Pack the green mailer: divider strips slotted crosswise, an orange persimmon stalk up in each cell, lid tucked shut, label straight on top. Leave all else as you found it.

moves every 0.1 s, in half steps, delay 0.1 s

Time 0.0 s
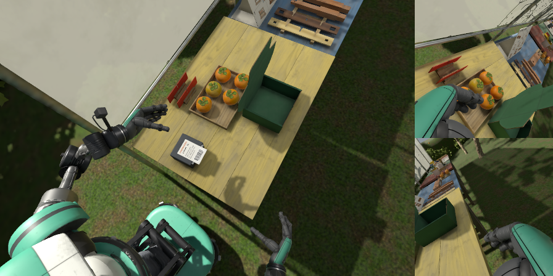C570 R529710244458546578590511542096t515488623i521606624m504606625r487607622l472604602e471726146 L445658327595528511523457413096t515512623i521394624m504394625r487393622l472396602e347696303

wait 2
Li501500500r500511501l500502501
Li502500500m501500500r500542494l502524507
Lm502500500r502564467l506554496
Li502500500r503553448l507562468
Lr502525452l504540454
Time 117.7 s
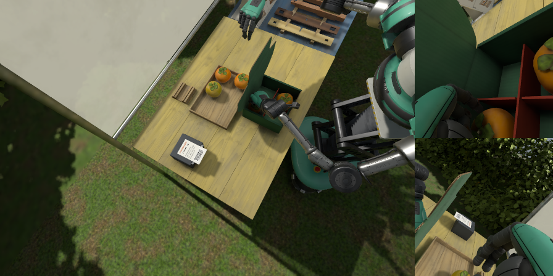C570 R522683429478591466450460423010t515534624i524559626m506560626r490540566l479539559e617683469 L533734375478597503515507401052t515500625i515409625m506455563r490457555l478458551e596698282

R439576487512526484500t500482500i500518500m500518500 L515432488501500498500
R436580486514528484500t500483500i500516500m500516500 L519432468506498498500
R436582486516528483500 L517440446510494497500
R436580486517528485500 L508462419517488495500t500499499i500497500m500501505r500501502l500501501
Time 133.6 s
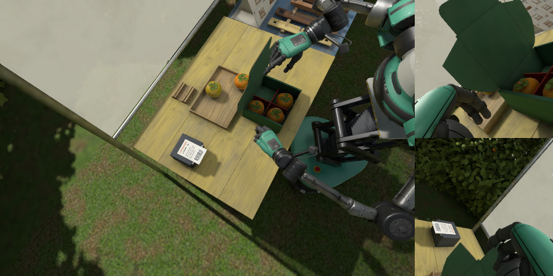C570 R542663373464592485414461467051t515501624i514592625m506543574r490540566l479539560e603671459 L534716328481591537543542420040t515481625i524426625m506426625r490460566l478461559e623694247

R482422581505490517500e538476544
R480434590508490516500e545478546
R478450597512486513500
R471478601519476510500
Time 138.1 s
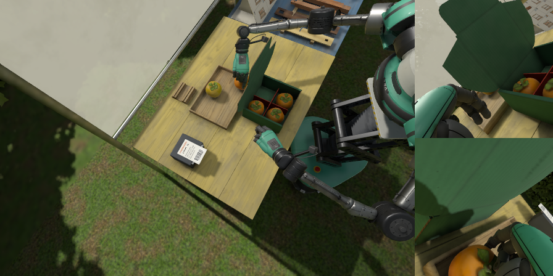C570 R518736412495599489498489401048t515504625i515591627m506544572r490540564l479539557e600687447 L534716328481591537543542420040t515481625i524426625m506426625r490460566l478461559e623694247

Rt500515500m500500497r500500497l501501497
R500500500t500516499i500487500m500500497r500500497
R500500500i500486500m500500497r500500497l500500498
Rm500500497r500500497l500500498
Rt500507500i500493500m500500499r500500499l500500499
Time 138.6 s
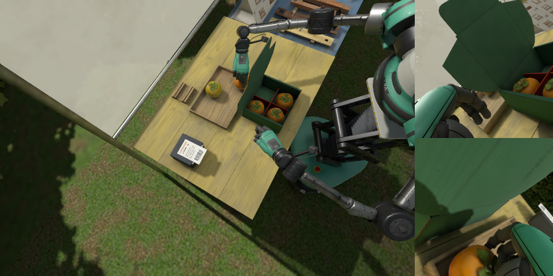C570 R518736412495599489498489401046t515505625i515590626m506544568r490540560l479540554e600687446 L534716328481591537543542420040t515481625i524426625m506426625r490460566l478461559e623694247

Rt500499500i501500500m500500502r500500501l500500501
Rt500499500i501501500m500500502
Rt500498500i500502500
Rt500498501i500502501r500500501
Rt500497501i500503501
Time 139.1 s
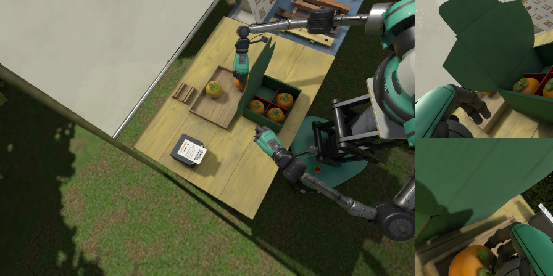C570 R518736412495599489498489401050t515503625i515592626m506544569r490540561l479540555e600687446 L534716328481591537543542420040t515481625i524426625m506426625r490460566l478461559e623694247

Rt500493500i500506500m500500502r500500502l500500502
Rt500493499m500500504r500500503l501499502
Ri500504499m500500504r500501503l501499503
Rm500500503r500500502
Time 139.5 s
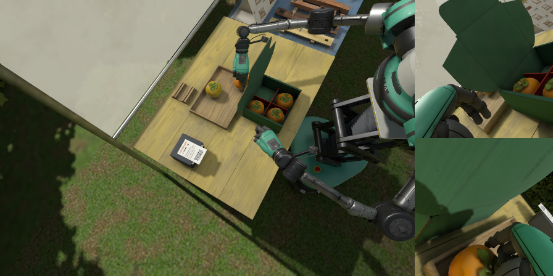C570 R518736412495599489498489401059t515497625i515597626m506543570r490540563l479540556e600687446 L534716328481591537543542420040t515481625i524426625m506426625r490460566l478461559e623694247

Rt500498500m500500502r500500502l500500502
hold
Ri500501500l500500501
Rl500500501
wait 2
R500498500
R500494500501500502500
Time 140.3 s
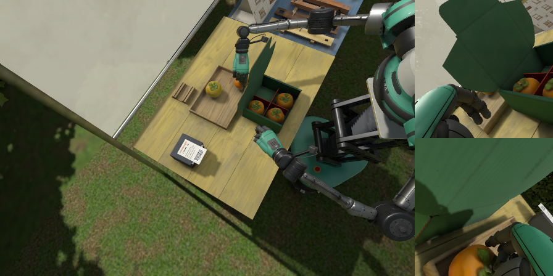C570 R518736412495599489498489401063t515493625i515599626m506543574r491540566l479539559e600687446 L534716328481591537543542420040t515481625i524426625m506426625r490460566l478461559e623694247

R500492500
hold
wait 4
Rt500505500i500497500
Rt500510500i500492500
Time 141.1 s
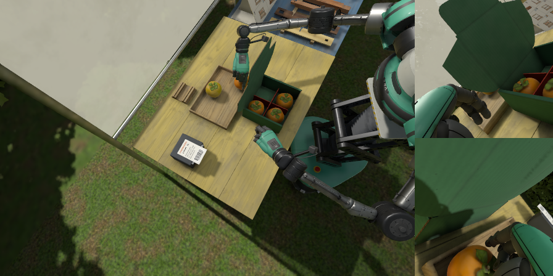C570 R518735412494599490498490401063t515493625i515599626m506543574r491540566l479539559e600687447 L534716328481591537543542420040t515481625i524426625m506426625r490460566l478461559e623694247

Rt500511500i500492500
Rt500510499i500495498
Rt500503500i500505499
Rt500503501i500499501m500500499l500500499
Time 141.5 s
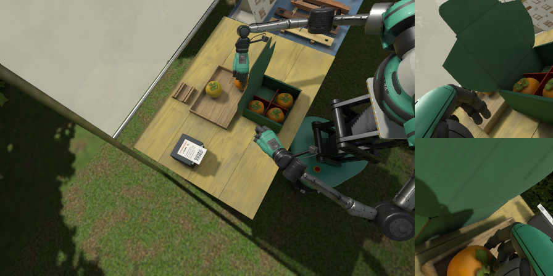C570 R518735412494599490498490401049t515504625i515591626m506543574r491540566l479539559e600687447 L534716328481591537543542420040t515481625i524426625m506426625r490460566l478461559e623694247

Rt500509501i500491502m500500497r500500497l500500497
Rt501514500i501484501l501500497
Rm500500497
Rt501514499i501487500m500500497r500500497l501501497
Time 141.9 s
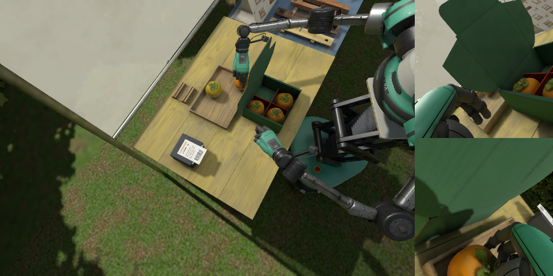C570 R518735412494599490498490401046t515506625i515591627m506543572r491540563l479539557e600687447 L534716328481591537543542420040t515481625i524426625m506426625r490460566l478461559e623694247

Rt501515499i501486500m500500497
Rm500500497r499500497
Rt500515499i500485500m500500497r499500497l500500498
hold
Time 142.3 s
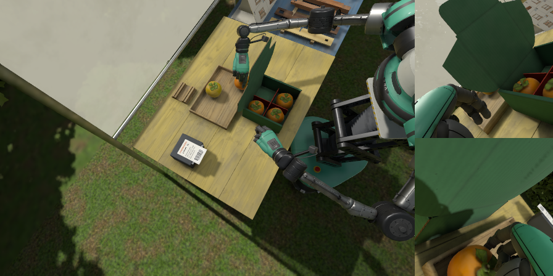C570 R518735412494599490498490401044t515508625i516590626m506544568r490540560l479540554e600687447 L534716328481591537543542420040t515481625i524426625m506426625r490460566l478461559e623694247

Rt500516499i500485500m500500497r500501497l500500498
R499488498
R499468498
R499444498t501516499i501485500m500501498r500501499l500501499
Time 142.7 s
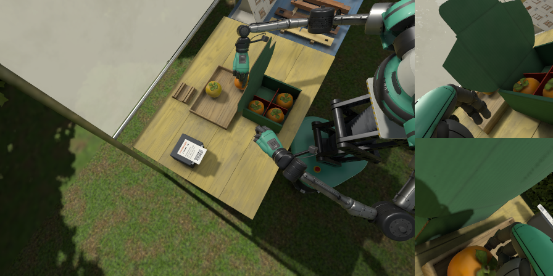C570 R518733412494599490498490401041t515510625i515588626m506544564r490541557l479540552e600686447 L534716328481591537543542420040t515481625i524426625m506426625r490460566l478461559e623694247

R502424499i501485499r500502499e498470517
R502420499t501511498i501486497
R500428500t499490500i499506499m500499508r500499507l500498506
R500454500t499487501i499511500m500499508
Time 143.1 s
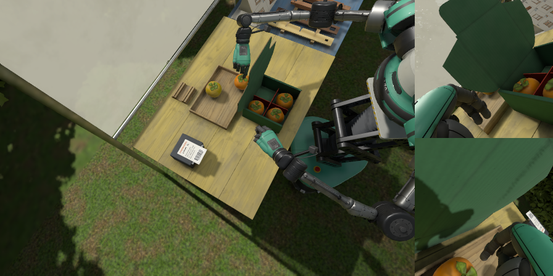C570 R518719412494599490498490401016t516526623i516570625m506545563r490542556l478541551e600682450 L534716328481591537543542420040t515481625i524426625m506426625r490460566l478461559e623694247

R500480500
Rm500500505
Rm500500504r500500502l501500502
hold
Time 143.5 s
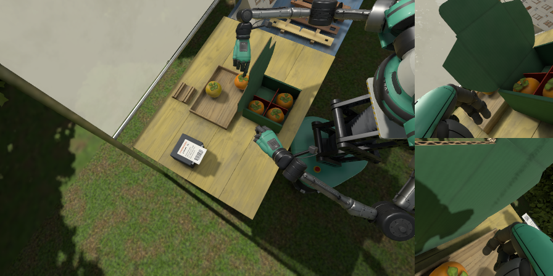C570 R518715412494599490498490401036t515512625i515583625m506543572r490540563l478539557e599679450 L534716328481591537543542420040t515481625i524426625m506426625r490460566l478461559e623694247

Rt500498500i500502500r500500502
R500506500t500492500i500507500l500500501
R500514500t500487500i500513500
R500518500t500483500i500516500
R502518499
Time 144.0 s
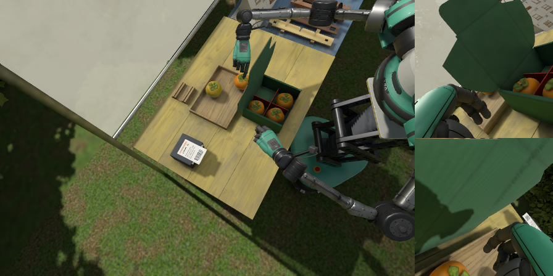C570 R518717412494599490498490401047t514505625i515589625m506543574r490540565l479539559e599680450 L534716328481591537543542420040t515481625i524426625m506426625r490460566l478461559e623694247

R502516499
R501516502
R500516500
R500516500
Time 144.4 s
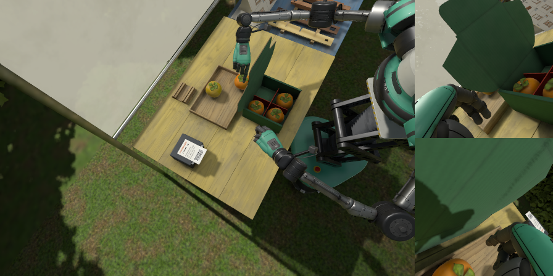C570 R518720412494599490498490401065t514493624i515601625m506543574r490540566l479539559e600682450 L534716328481591537543542420040t515481625i524426625m506426625r490460566l478461559e623694247

R500516500
R500516500
R502516499
R502518501
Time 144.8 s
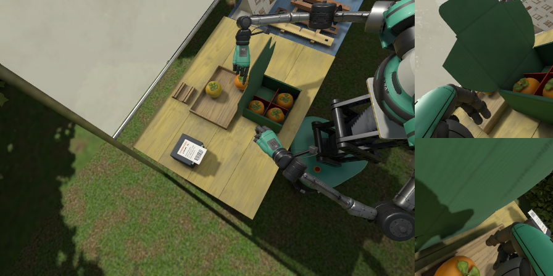C570 R518724412494599490498490401065t514492624i515601625m506543574r490540566l479539559e600683449 L534716328481591537543542420040t515481625i524426625m506426625r490460566l478461559e623694247

R501524502
R500530500
R499534498
R500534500
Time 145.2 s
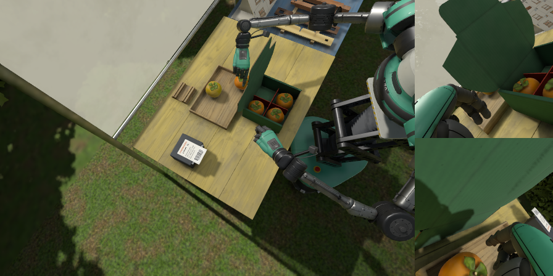C570 R518730412494599490498489401065t514492624i515601625m506543574r490540566l479539559e600685448 L534716328481591537543542420040t515481625i524426625m506426625r490460566l478461559e623694247

R500532500
R502528499
R500516500
R500504500
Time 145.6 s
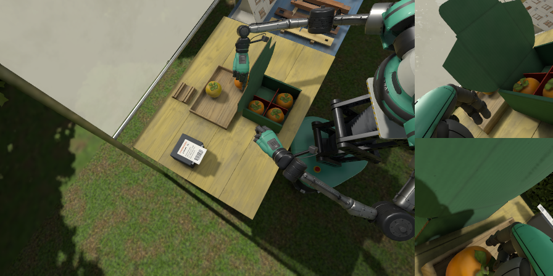C570 R518736412494599490498490401065t514492624i515601625m506543574r490540566l479539559e600687447 L534716328481591537543542420040t515481625i524426625m506426625r490460566l478461559e623694247

hold
hold
Rt500504500i500497500
Rt500509500i500492500
Rt500511500i500489500
